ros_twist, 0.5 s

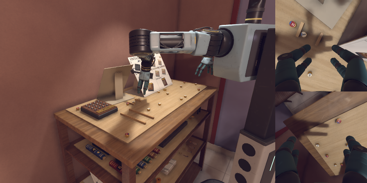R 487 -227 135, 15 0 -99, 0 100 0, 112, tips 19 -66 131, 19 66 131, -19 66 131, -19 -66 131. L 446 342 89, 18 5 -98, 78 -62 11, 48, tips 18 32 131, 19 -32 131, -19 -32 131, -19 32 131. Base. Camera -429 790 418, 86 -40 -33, -43 -90 0

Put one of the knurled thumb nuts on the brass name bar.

right_twist: {linear: {x: 0.001, y: -0.001, z: -0.001}, angular: {x: 0.00, y: 0.00, z: 0.00}}
right_gripper: {position: 0.112}
right_thumb: {thumb_x: 0.000, thumb_y: 0.000, thumb_z: 0.000}
right_index: {index_x: 0.000, index_y: 0.000, index_z: 0.000}
right_middle: {middle_x: 0.000, middle_y: 0.000, middle_z: 0.000}
right_ring: {ring_x: 0.000, ring_y: 0.000, ring_z: 0.000}
left_twist: {linear: {x: 0.105, y: -0.265, z: -0.027}, angular: {x: 0.13, y: 0.35, z: -1.10}}
left_gripper: {position: 0.048}
left_thumb: {thumb_x: 0.000, thumb_y: 0.000, thumb_z: 0.000}
left_index: {index_x: 0.000, index_y: 0.000, index_z: 0.000}
left_middle: {middle_x: 0.000, middle_y: 0.000, middle_z: 0.000}
left_ring: {ring_x: 0.000, ring_y: 0.000, ring_z: 0.000}
cmd_vel: {linear: {x: 0.000, y: 0.000}, angular: {z: 0.000}}
